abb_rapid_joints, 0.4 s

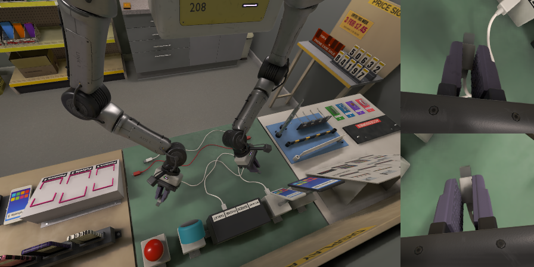R joints -6 26 -57 90 -36 -77 -67, 274 -225 87, 53 -46 -71, -66 -75 0, 14. L joints -11 15 -49 86 -46 -77 -71, 265 176 86, 51 50 -70, 69 -72 0, 14. Torso joints 717. Base. Camera 502 -205 788, -54 24 -81, 30 95 8
T_ROB_R: MoveAbsJ [-6.0,25.9,-56.8,89.7,-36.0,-77.2,-67.3], vmax, fine, tool0;
T_ROB_R: g_MoveTo 14.3;
T_ROB_L: MoveAbsJ [-11.2,15.2,-48.6,86.3,-45.6,-77.2,-71.3], vmax, fine, tool0;
T_ROB_L: g_MoveTo 14.3;
Set_torso [716.9];
Set_base [0.0,0.0,0.0];

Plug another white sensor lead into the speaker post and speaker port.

T_ROB_R: MoveAbsJ [-1.8,28.3,-62.8,89.5,-37.2,-67.2,-75.0], vmax, fine, tool0;
T_ROB_R: g_MoveTo 0.3;
T_ROB_L: MoveAbsJ [-7.1,17.5,-55.1,85.8,-45.5,-68.1,-79.3], vmax, fine, tool0;
T_ROB_L: g_MoveTo 0.3;
